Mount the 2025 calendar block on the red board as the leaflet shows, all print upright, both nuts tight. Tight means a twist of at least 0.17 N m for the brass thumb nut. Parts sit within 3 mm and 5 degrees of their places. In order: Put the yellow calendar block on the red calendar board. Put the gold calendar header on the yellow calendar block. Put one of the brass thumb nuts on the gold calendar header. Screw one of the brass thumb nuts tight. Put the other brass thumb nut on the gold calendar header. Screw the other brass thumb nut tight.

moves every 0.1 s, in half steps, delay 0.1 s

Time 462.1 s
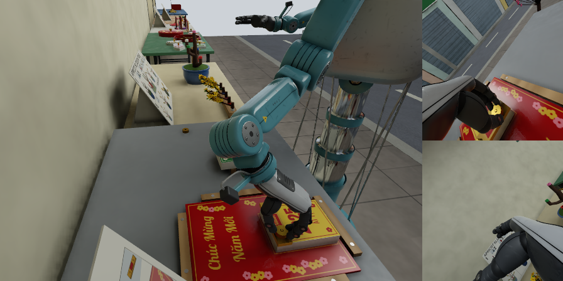C533 R541529535440497420420499560096t515488623i521606624m504606625e656512569 L535600327500600500402500520017t515469623i524437625m506438624e554537389

L500498500500592500500
L500498500500598500500
L500498500500600500500
L500498500499600502500
L501498498499600502500e619500484
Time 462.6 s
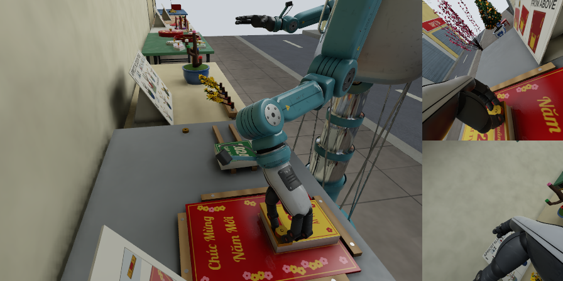C533 R541529536440497420420499560096t515488623i521606624m504606625e656512569 L535600327501600500449500586017t515469624i524437625m506438624e577545398

L501498498500600500500e628482446
L501498498502600501500
L500498500502600501500e607450415
L500498500502600501500
L498498499502600501500
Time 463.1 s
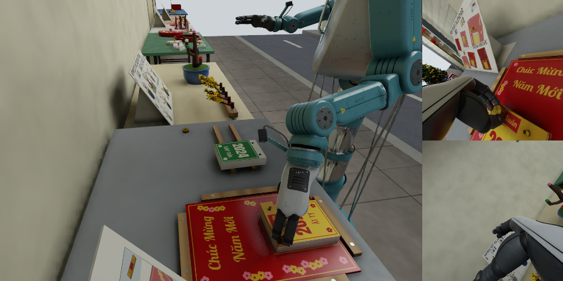C533 R541529535440497420420499560096t515488623i521606624m504606625e656512569 L535600327501600499539500592017t515469624i524437625m506438624e608539385

L498498499502600501500
L499498497502582501500e513398376
L499498497502560501500
L498496499502550501500
L497496501502548501500
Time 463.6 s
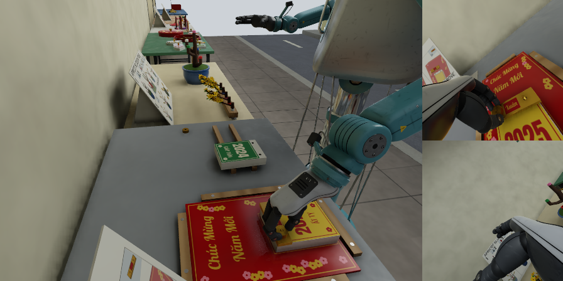C533 R541529535440497420420499560096t515488623i521606624m504606625e656512569 L535600327500600499593500536017t515469624i524437625m506438624e617515355

L501498498503538499500e433414424
L499498497501526498500e463462468
L499498497500518500500
L500498500500518500500t499484495m500506498
L500498500500518500500
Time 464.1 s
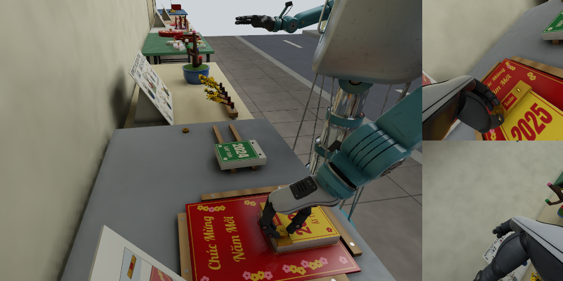C533 R541529536440497420420499560096t515488623i521606624m504606625e656512569 L535600327500600500600500505016t516469624i524437625m506438624e607501341

L500498500500518500500
L498498499500518500500e508528520
L500498500500518500500
L500498500500518500500
L500498500500518500500e498518511
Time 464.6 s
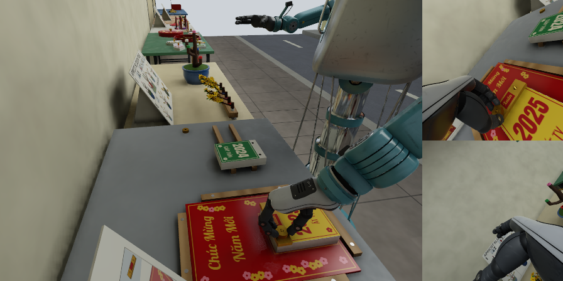C533 R541529536440497420420499560096t515488623i521606624m504606625e656512569 L535600327500600500599500488017t515469624i524437625m507438625e610508346

L500498500500518500500
L500498500500530500500
L500498500500562500500
L498500499500588500500
L498500499500598500500
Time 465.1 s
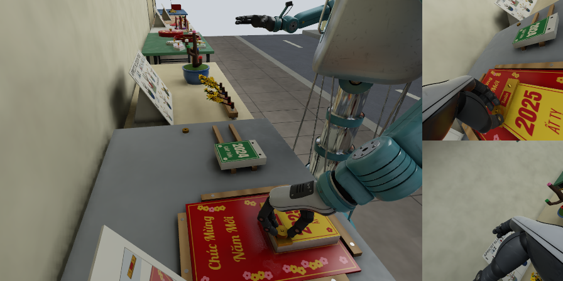C533 R541529536440497420420499560096t515488623i521606624m504606625e656512569 L535600327500600500591500458017t515469624i524437625m507438625e605513347

L498500499500598500500
L498500499500592500500
L500500500499582497500
L500500500499570497500
L500500500498560499500t497484495m500505498
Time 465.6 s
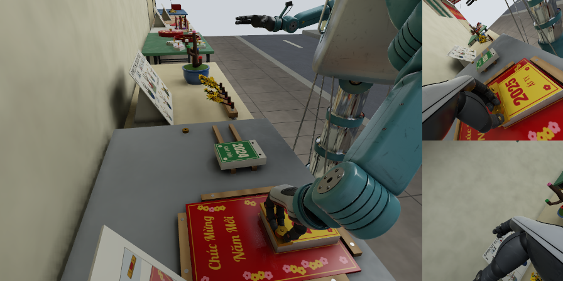C533 R541529535440497420420499560096t515488623i521606624m504606625e656512569 L535600327499600501529501404016t517469624i524437625m506439624e579514344

L500500500498554499500
L503500499498550499500
L503500499498546499500
L503500499498544499500t494484495i499510497m500503499
L501500498499542497500t492485495
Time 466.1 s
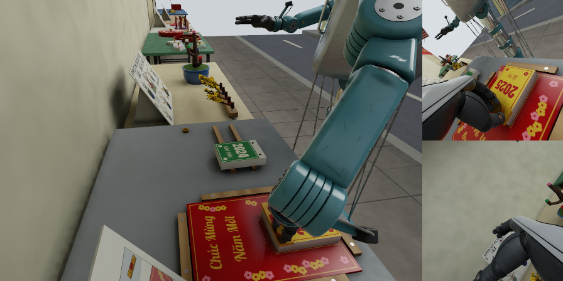C533 R541529536440497420420499560096t515488623i521606624m504606625e656512569 L535600327499600500480500402016t520468624i524436626m506440624e563513348

L503500499499538497500
L504500498498530499500t499484495i498514496m500503499
L504500498498522499500
L504500498498512499500
Lt501484495i497516495m501503499
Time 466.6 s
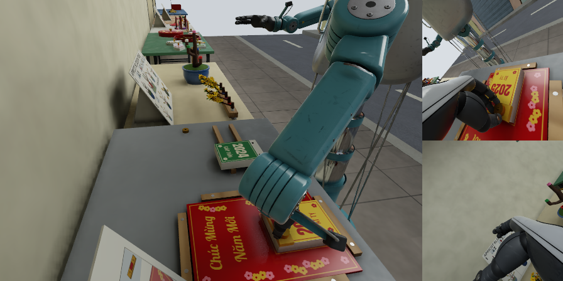C533 R541529536440497420420499560096t515488623i521606624m504606625e656512569 L534600327500600500452500412013t513466623i525435626m506442624e557513350

hold
hold
hold
L500500500500500500500
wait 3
L500500500
Lt502484495
hold
hold
Lt501487496i498513496m500502500
Lt500495499i499505499m500501500
Lt500501500i500499500m500499500
Lt500501500
Lt500501500i500498500m500498500
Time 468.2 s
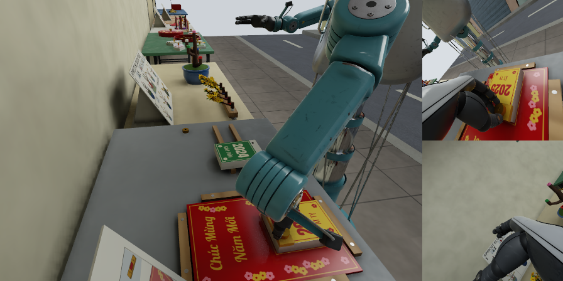C533 R541529536440497420420499560096t515488623i521606624m504606625e656512569 L534600327500600500451500413015t514468624i525434626m506442625e557513350

Lt500502500i500498500m500497500
Lt500505500i499495500m500493500
Lt501511500i499492499m500485500
Lt501509500i499495499m500488500
hold
Lm500499501
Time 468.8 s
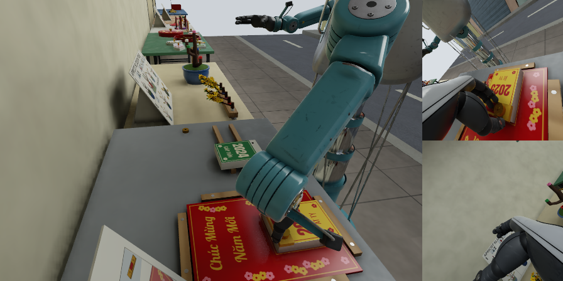C533 R541529536440497420420499560096t515488623i521606624m504606625e656512569 L534600327500600500450500413035t514477624i524427625m506428625e557513350

hold
L500498500
L498484506
L494468516500498500500
L484468542500492500500
L467480571500482500500
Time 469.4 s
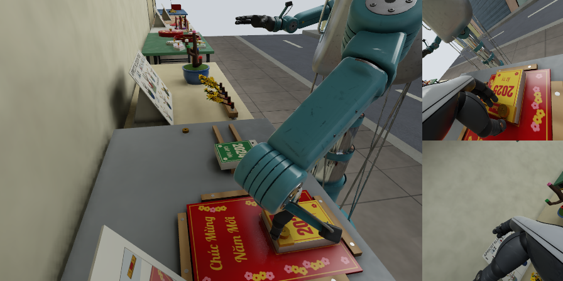C533 R541529535440497420420499560096t515488623i521606624m504606625e656512569 L534596329500600500451500413037t515479624i524427625m506427626e563511346

L456490591500476500500
L452496598502472501500
L452500600502470501500
L450500599502466501500
L449500601502464501500e504522515
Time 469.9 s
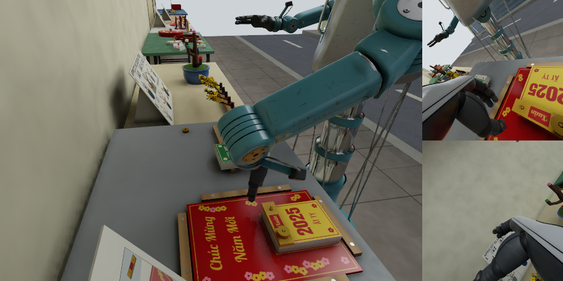C533 R541529536440497420420499560096t515488623i521606624m504606625e656512569 L523594352500600499471499404037t515479624i524427625m506427626e571513345

L449500601502464501500
L450500599502462501500
L450500599502460501500
L451500602502460501500
L451502602502460501500
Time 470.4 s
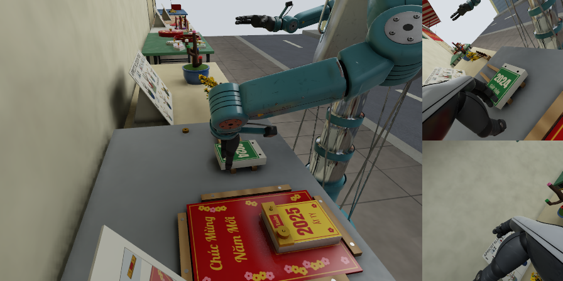C533 R541529535440497420420499560096t515488623i521606624m504606625e656512569 L509593379500600499505499400037t515479624i524427625m506427626e572520350

L450500599502460501500
L450500599502460501500
L450500599500462500500
L452500600500462500500
L452500600502462501500
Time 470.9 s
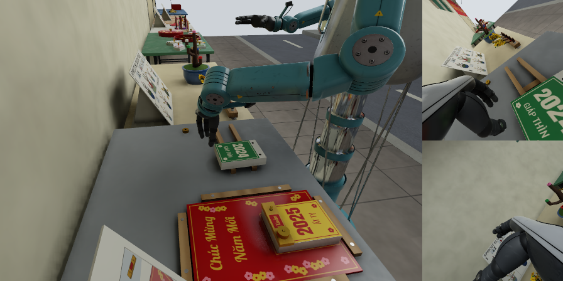C533 R541529535440497420420499560096t515488623i521606624m504606625e656512569 L496594405501600500540499409037t515479624i524427625m506427626e568528360

L452500600501464503500
L450500599499466502500
L452500598500468500500e474534596
L456508591502472501500
L462520583502476501500
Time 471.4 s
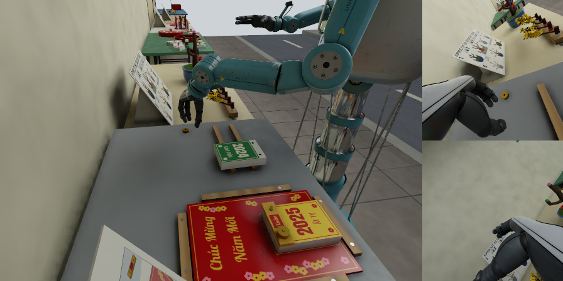C533 R541529535440497420420499560096t515488623i521606624m504606625e656512569 L482594432501600500568499427037t515479624i524427625m506427626e560537381

L473536559499482502500
L484548535499486502500
L494550513500492500500
L501540503500496500500
L501524498
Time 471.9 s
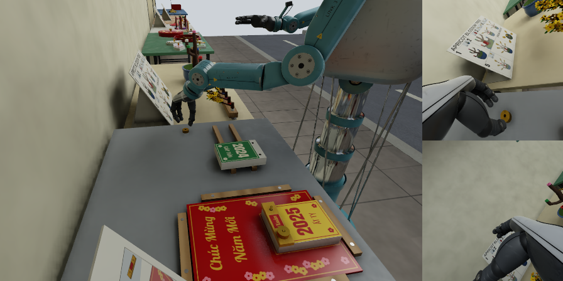C533 R541529536440497420420499560096t515488623i521606624m504606625e656512569 L476603446500600500578500438037t515479624i524427625m506427626e556539398

hold
hold
hold
L500500500
L500504500
L501508498
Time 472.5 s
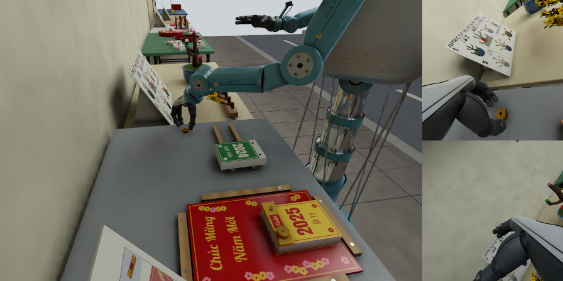C533 R541529536440497420420499560096t515488623i521606624m504606625e656512569 L476606446500600500579500439037t515479624i524427625m506427626e556540399

L501510498
L501510498
L500510500
L500512500
L502512501
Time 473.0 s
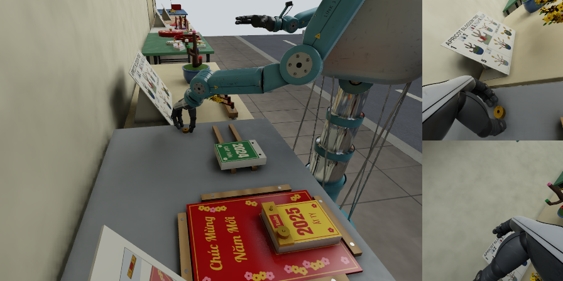C533 R541529536440497420420499560096t515488623i521606624m504606625e656512569 L476609446500600500579500439037t515479624i524427625m506427626e555539399

L502512501
hold
L500500500m500499500
hold
hold
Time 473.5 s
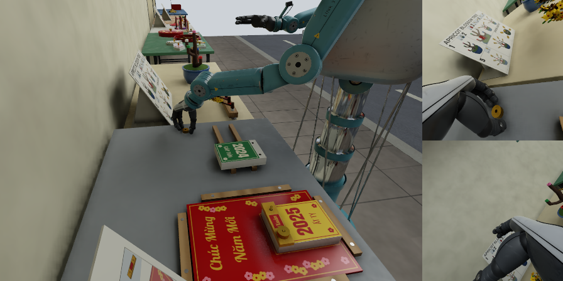C533 R541529536440497420420499560096t515488623i521606624m504606625e656512569 L476610446500600500579500439038t515479624i524427625m506427625e555539400

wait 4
Lt500494500i500506500m500506500
Lt500489500i500511500m500512500
Lt500489500i500512500m500512500
Lt501500500i500501500m500501500
Lt501495499i499501499m500501499
Lt501490497i499503499m500504498
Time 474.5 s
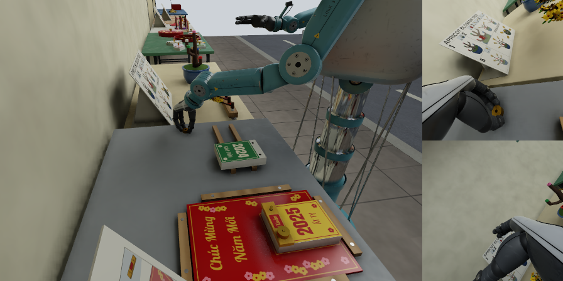C533 R541529536440497420420499560096t515488623i521606624m504606625e656512569 L476610446500600500579500439020t515472624i524437626m506437626e555539400

Lt501487497i499506499m500507498
Li499506499
Li499507498
Lt501489497m499506498
hold
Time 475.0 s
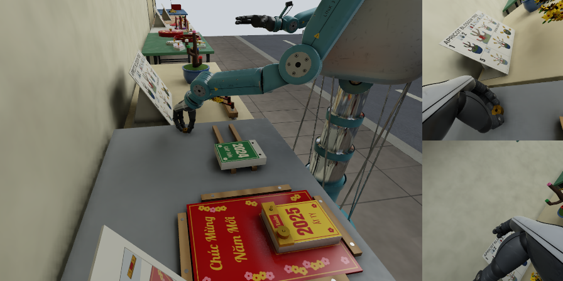C533 R541529536440497420420499560096t515488623i521606624m504606625e656512569 L476610446500600500579500439017t515469624i523437625m507438625e555539400

hold
L501482498
L501464498500498500500
L501454498500490500500
L503454495500480500500
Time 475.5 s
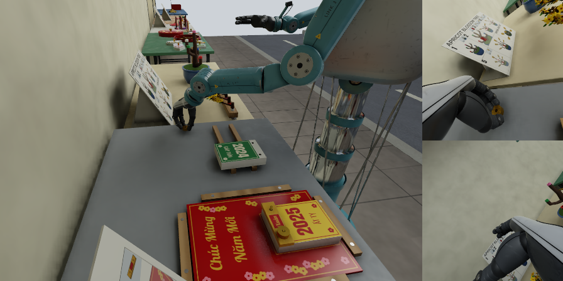C533 R541529536440497420420499560096t515488623i521606624m504606625e656512569 L476606446500600500579500439017t515469624i523437625m506438625e556540399

L509452482500466500500
L519452465500450500500e550516497
L531464443498436499500e558516488
L538480429498428499500e556510475
L542492427500424500500e546504468
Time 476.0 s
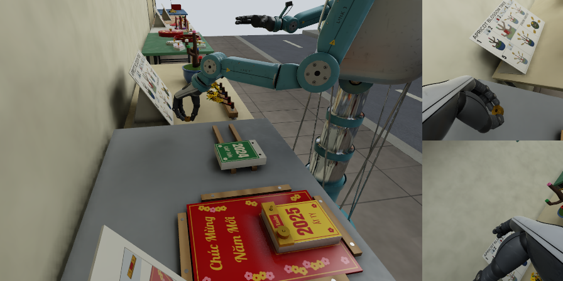C533 R541529536440497420420499560096t515488623i521606624m504606625e656512569 L480594438500600500596500472017t515469624i523437625m506438625e567543397

L539498427500420500500e533500472
L537500431498420499500e523502484
L536502435498420499500e514502493
L537502438498420499500e507500497
L535502437498420499500t500489497m500505498e501500503
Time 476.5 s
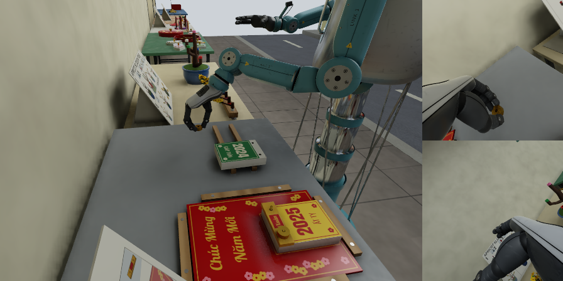C533 R541529535440497420420499560096t515488623i521606624m504606625e656512569 L491593419500600501590500544017t515469624i523437625m506438625e576544392

L534502438498420499500e492500504
L533502440498420499500e490500508
L533500440498420499500e484498506
L533502440498420499500e487500516
L534502438499418497500e489502527
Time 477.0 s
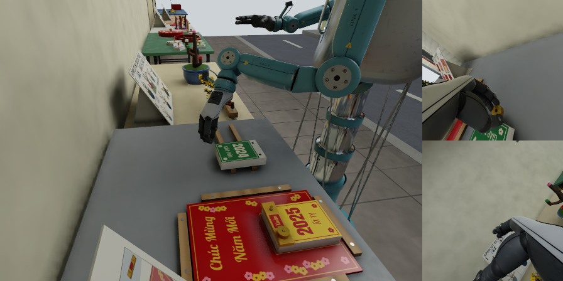C533 R541529536440497420420499560096t515488623i521606624m504606625e656512569 L500593403499600500536500593017t515469624i523437625m506438625e575544392

L535502441499418497500e489504531
L535502441499420497500e485502526
L533500440500420500500e482500527
L532500437500420500500e480500547
L533500436499422497500e473496566
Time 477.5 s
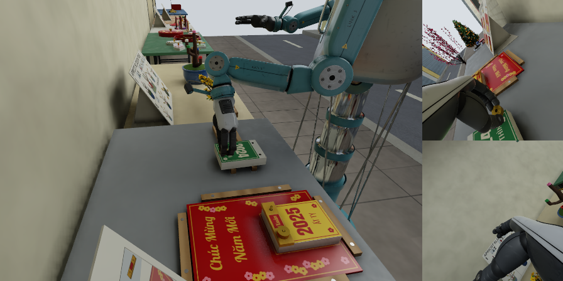C533 R541529536440497420420499560096t515488623i521606624m504606625e656512569 L509593386499600500462499593017t515469624i523437625m506438625e572544399

L538502436499422497500e460490563
L538502436498420499500e450486546
L538502432498420499500e441482523
L539502427501422498500e436478503
L540502426500426500500e434474487
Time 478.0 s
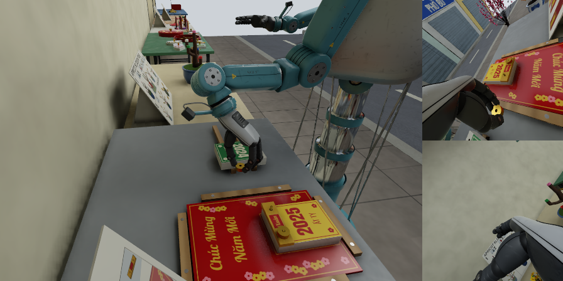C533 R541529536440497420420499560096t515488623i521606624m504606625e656512569 L519593368500600500409500542017t515469624i523437625m506438625e561542412

L538502429500432500500e435470475
L535500437500444500500e441470470
L528502447500458500500e452474468
L519506460498472499500e470482470
L512508475498484499500e482488476
